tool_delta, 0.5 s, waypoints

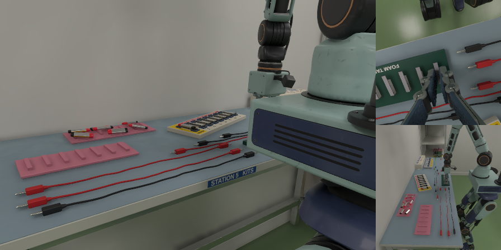R 222 244 786, 0 100 0, -80 0 -59, 8. Base. Camera 284, 1 27 96, 100 -4 0

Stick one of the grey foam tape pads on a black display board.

R495502485500500500499 B500500500
